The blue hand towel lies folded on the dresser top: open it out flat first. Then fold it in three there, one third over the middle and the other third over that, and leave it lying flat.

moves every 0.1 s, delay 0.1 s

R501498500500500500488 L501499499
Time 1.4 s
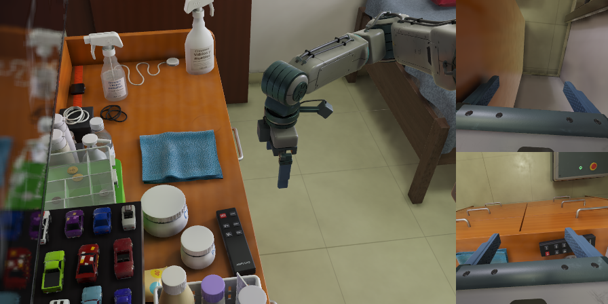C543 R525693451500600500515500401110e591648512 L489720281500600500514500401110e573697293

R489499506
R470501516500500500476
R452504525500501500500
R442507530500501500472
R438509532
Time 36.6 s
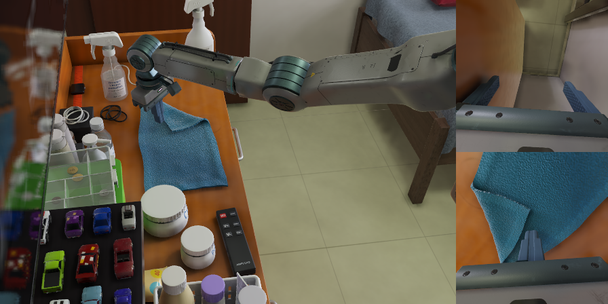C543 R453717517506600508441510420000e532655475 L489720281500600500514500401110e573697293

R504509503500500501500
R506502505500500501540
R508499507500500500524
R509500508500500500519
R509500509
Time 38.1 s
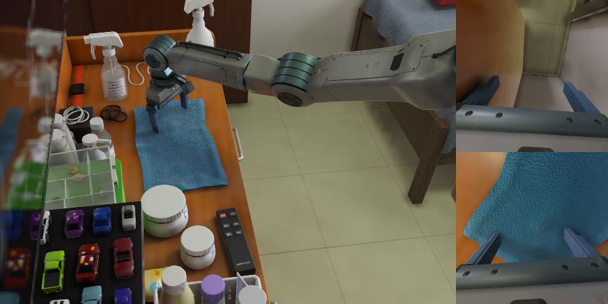C543 R460721527504600507441507420108e537655480 L489720281500600500514500401110e573697293

R507497506
R511495511
R517492520
R523489528
R525483531500499500482
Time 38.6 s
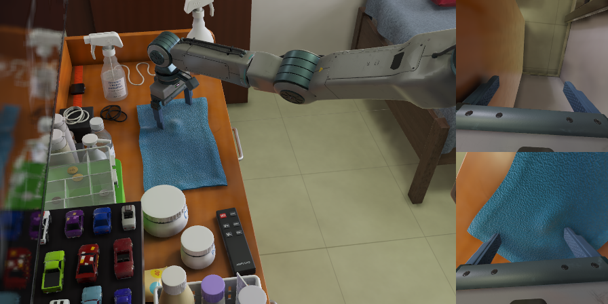C543 R463721531505600507441508420108e539655482 L489720281500600500514500401110e573697293

R521469524500495500500
R514456514499490500472
R508460498498485501500
R505473483498480501470
R505488473498477501500
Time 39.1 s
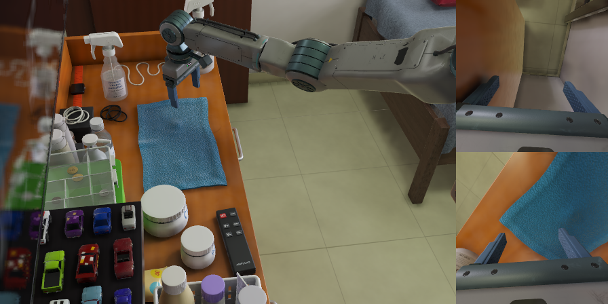C543 R469710539504600507448508415080e546653490 L489720281500600500514500401110e573697293

R504495466497476500493
R504497456497477500500
R505498446497479500494
R505499437498481501500
R505499433498483501495
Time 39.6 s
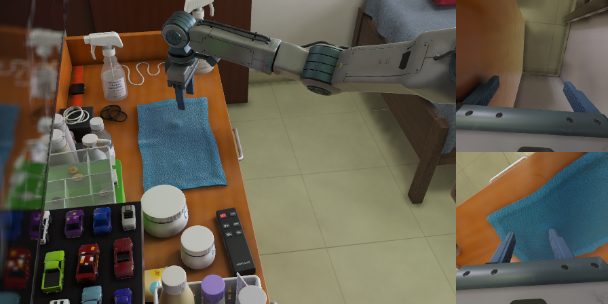C543 R470707526502600504476505403057e555659493 L489720281500600500514500401110e573697293

R505499432498484501500
R504499432498486500496
R503500432498487500500
R503499432498488500496
R503499432498489500500
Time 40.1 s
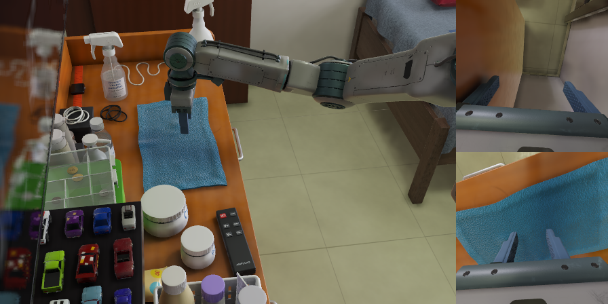C543 R472707500500600503497503400048e561667490 L489720281500600500514500401110e573697293

R503499432498489500496
R503499433498490500500
R502499436498490500500
R501499453
hold
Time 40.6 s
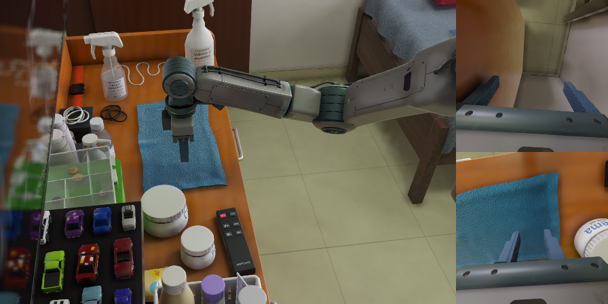C543 R473708474500600500512500401040e560677479 L489720281500600500514500401110e573697293

hold
R502499497
hold
hold
R501498499
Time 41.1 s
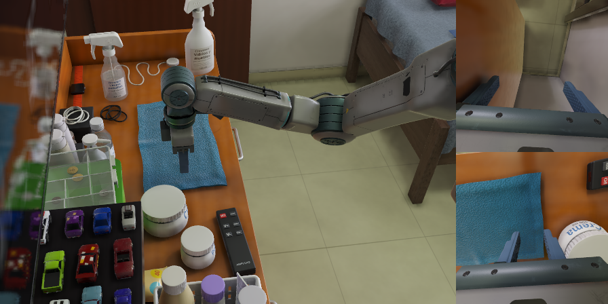C543 R473708468500600499515499401040e559680475 L489720281500600500514500401110e573697293

hold
hold
R500499500
hold
hold
R501498499
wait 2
R501516500501498500500
R501533500501496500500
R501540500
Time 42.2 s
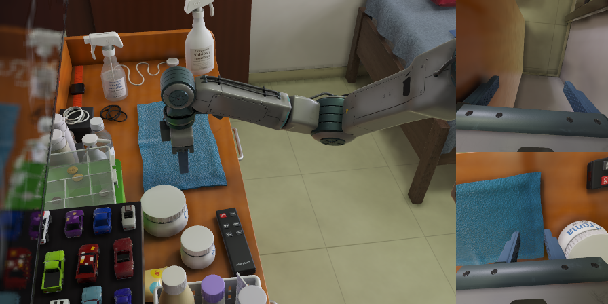C543 R473709468500600500515500401040e559680475 L489720281500600500514500401110e573697293

R501534500
R501523500
R501515500500500501493
R501508501
R501503502500500500482
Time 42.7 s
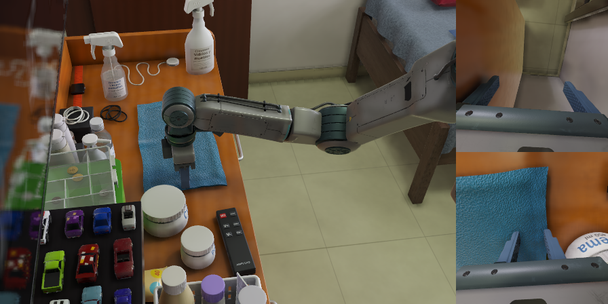C543 R472722468500600500518500402040e562684471 L489720281500600500514500401110e573697293

R500500505
R500499507500500500490
R499499508500500500490
R499499508500500500490
hold
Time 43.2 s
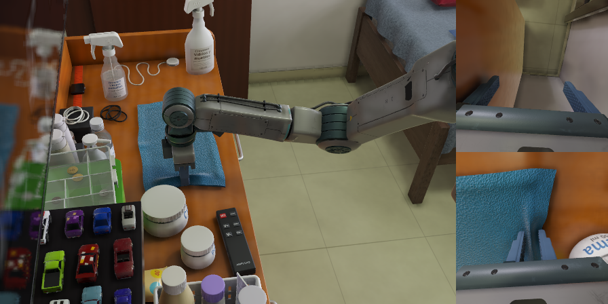C543 R472722470500600500518500402022e562683472 L489720281500600500514500401110e573697293

R500499503
R501499501500500501497
R501499500501500501494
hold
hold
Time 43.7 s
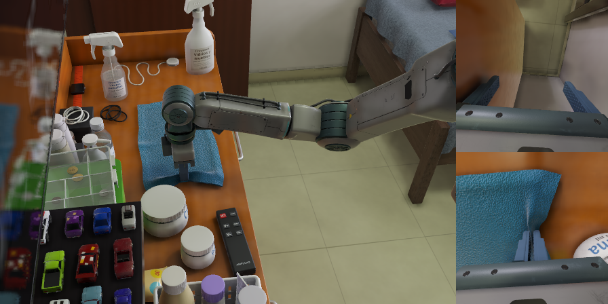C543 R472722471500600500518500402005e562682473 L489720281500600500514500401110e573697293

R501499499500500500500
hold
R501499499500500500490
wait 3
R501496499
R502493497
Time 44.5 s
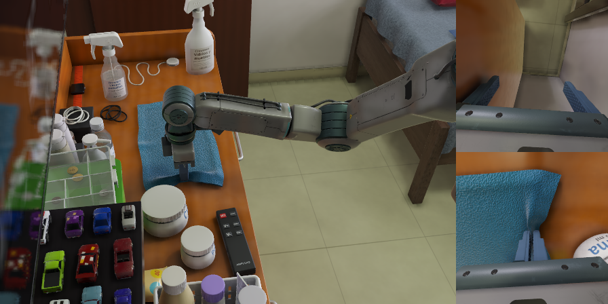C543 R472722471499600500518501402004e562683473 L489720281500600500514500401110e573697293

R502491492
R503491486
R504494483
R504496483
hold
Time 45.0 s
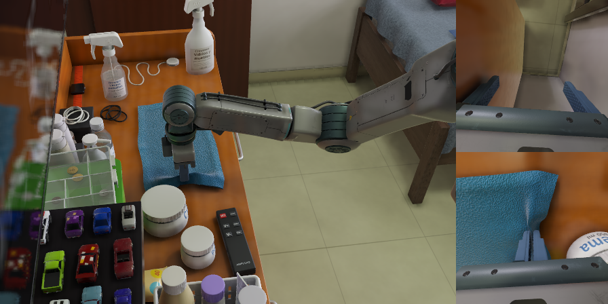C543 R472720468499600500518501402004e562683472 L489720281500600500514500401110e573697293

R502498493
hold
hold
hold
R499482509
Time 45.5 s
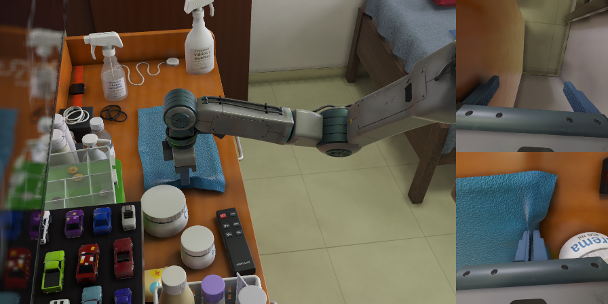C543 R473720465499600500518501402004e562684471 L489720281500600500514500401110e573697293

R497468519
R495459532500500500500
R495462539
R493472546
R492484550
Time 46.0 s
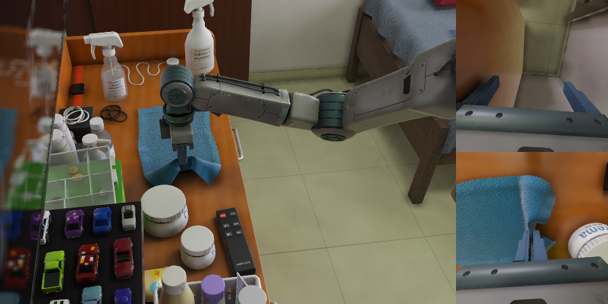C543 R471709475500600500519500402004e559678477 L489720281500600500514500401110e573697293

R492498551
R492511550
R494525543
R495533533
R498528520
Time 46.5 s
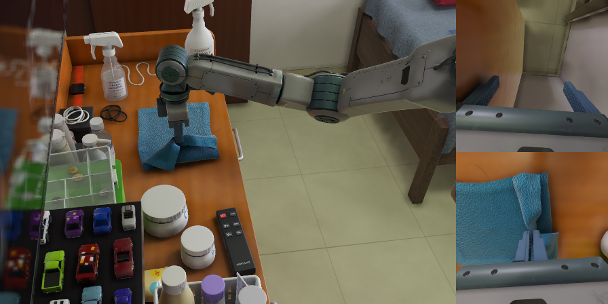C543 R468712494500600500518500402004e557671484 L489720281500600500514500401110e573697293

R500517510
R501506503
hold
hold
hold
hold
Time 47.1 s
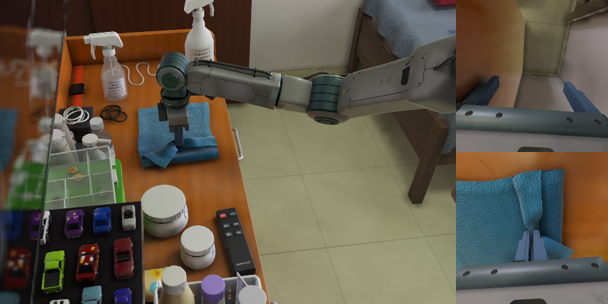C543 R467718498500600500518500402004e557671483 L489720281500600500514500401110e573697293

hold
hold
hold
R501498499500500500524
hold
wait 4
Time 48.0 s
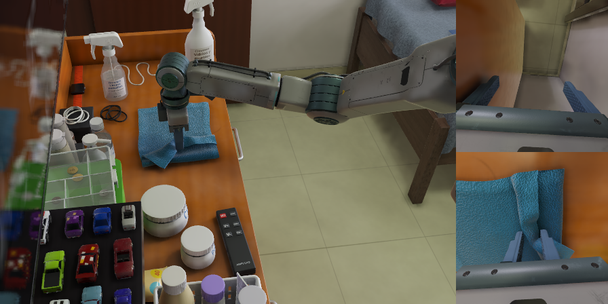C543 R467718498500600500518500402028e556671483 L489720281500600500514500401110e573697293

R501497499501499500486
R501492497503495501500
R502487494505491502472
R502483491507488503500
R503482490508486503500
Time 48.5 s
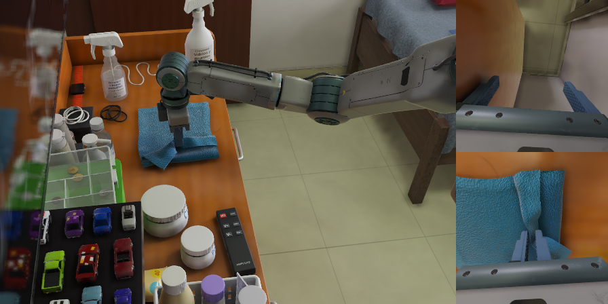C543 R467716497499600503524503403005e557672483 L489720281500600500514500401110e573697293

R502487488507483502500
R502494486505481502500
R501499484504479502500
R501501483504478502500
R501501482504477502500
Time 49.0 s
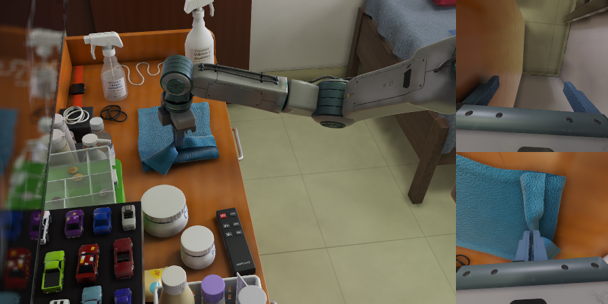C543 R467713492494599510546512412004e560674483 L489720281500600500514500401110e573697293

R501504483503478502500
R501513485502484501500
R502522489501491500510
R502522492501496500508
R501516497500499500525
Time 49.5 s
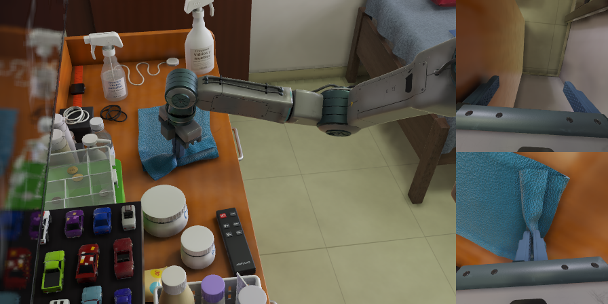C543 R468718486490599512564515425004e563678480 L489720281500600500514500401110e573697293

R498507501
R496502505500500500534
R494499508
R493500509500500500523
R493500510
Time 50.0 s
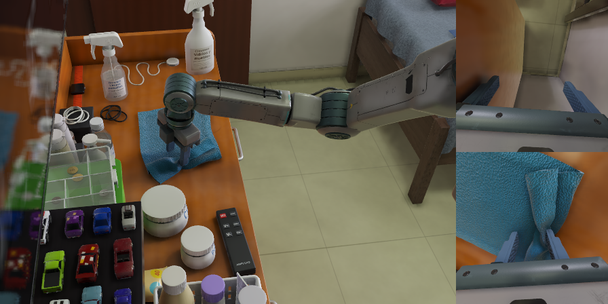C543 R466720487489599512564516425056e562678479 L489720281500600500514500401110e573697293

R493501510500500500518
R492500511
R492501510500500500517
R492500511
R492500510501501501505
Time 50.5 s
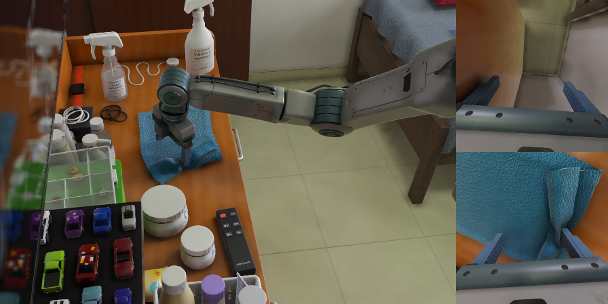C543 R463719491490599511565515425096e558676478 L489720281500600500514500401110e573697293

R492500511
R492499510
hold
R497496505
R499487502
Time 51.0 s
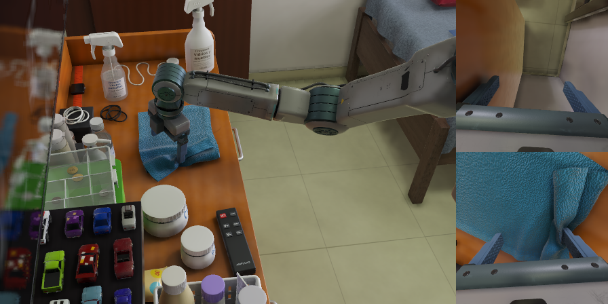C543 R460719495490599511564515425101e555675478 L489720281500600500514500401110e573697293

R500478503501502500497
R500476511499508499500
R499478519496515498495
R498483526495520498500
R497486531494522497481
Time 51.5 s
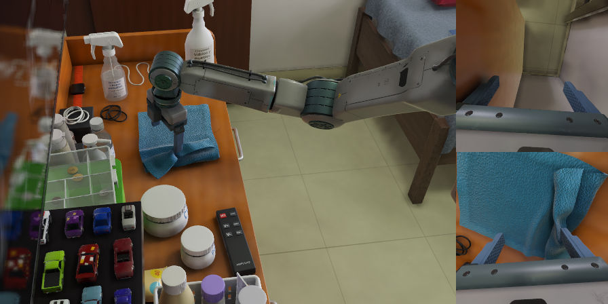C543 R459712498492599510557513419096e553672480 L489720281500600500514500401110e573697293

R497488542494521498500
R499489553495519498481
R502490561495518498500
R505492565496517498482
R507493567496516498500
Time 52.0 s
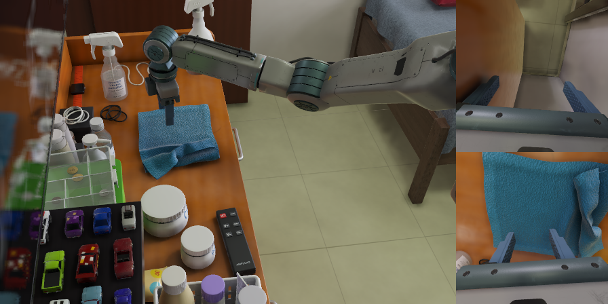C543 R458709517497600504534505406048e546662483 L489720281500600500514500401110e573697293

R509495562497515498500
R509496543498510499500
R507498522
R504498507500502500500
hold
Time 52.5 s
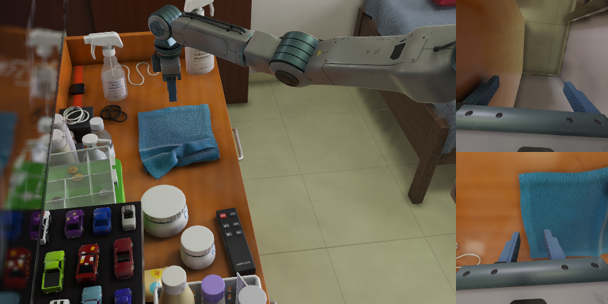C543 R460708536500600500519500402040e536647486 L489720281500600500514500401110e573697293

hold
hold
R503506492500500500505
R504514486500500500510
R505522480
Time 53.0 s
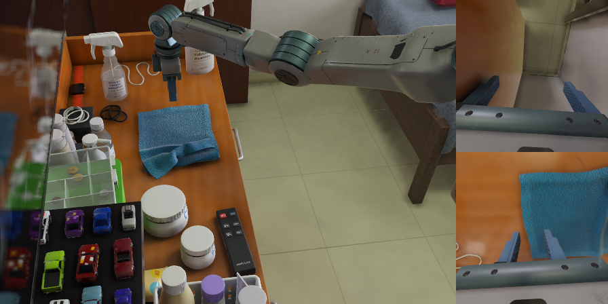C543 R460709536500600500518500402040e536646485 L489720281500600500514500401110e573697293

R504524479
R503526484
R502526490
R502523495500500502500
R501517500500500504500
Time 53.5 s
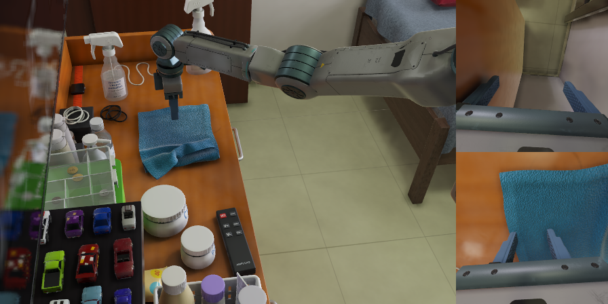C543 R461719530500600500518500402050e539654484 L489720281500600500514500401110e573697293

R500510510499500507500
R498502520499500509500
R499495520499500506500
R500491511500500501497
R504485489501500496500
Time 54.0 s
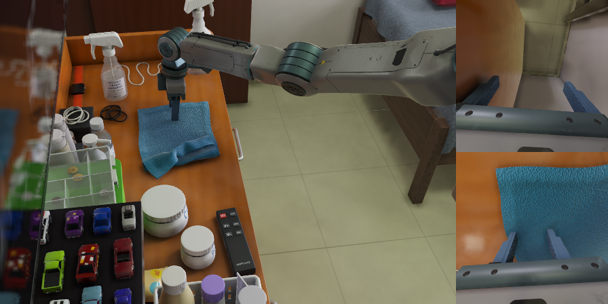C543 R460722535492600499518500402050e539652485 L489720281500600500514500401110e573697293

R509480468502500493493
R515476450502500493495
R519474440501500495496
R521473435
R521473432499500498497
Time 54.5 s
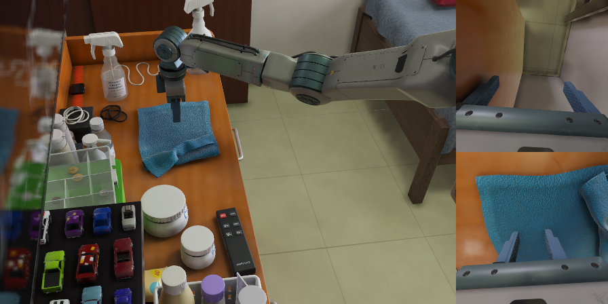C543 R464715521499600501518501402043e547660486 L489720281500600500514500401110e573697293

R521474431499500499500
R520473431
R517478444
R512484464
hold
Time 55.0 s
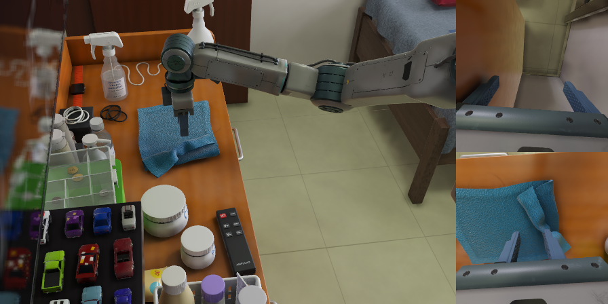C543 R471706496500600501518501402040e560667489 L489720281500600500514500401110e573697293

hold
R501498498
hold
R501498499500500500503
R501503498500496500500
R501512498500490500506
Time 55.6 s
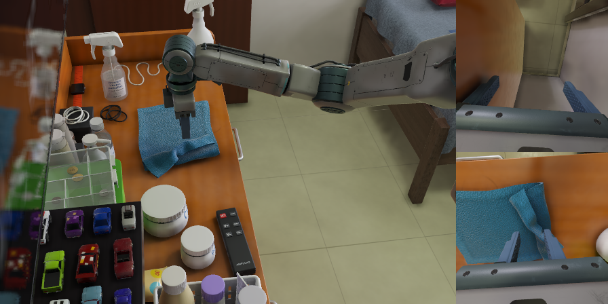C543 R472705494500600500518500402040e561668489 L489720281500600500514500401110e573697293

R502521497500484500500
R502526497500481500500
R502527497500484500500
R502526498
R502523499500495501500
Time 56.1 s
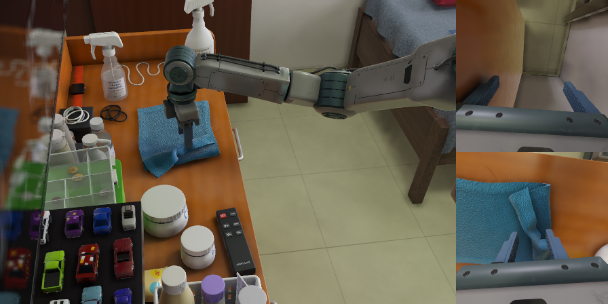C543 R472712493500600500536500407046e561671487 L489720281500600500514500401110e573697293

R502518499
R501511499
R501505499500500500500
hold
R501499500500500500484
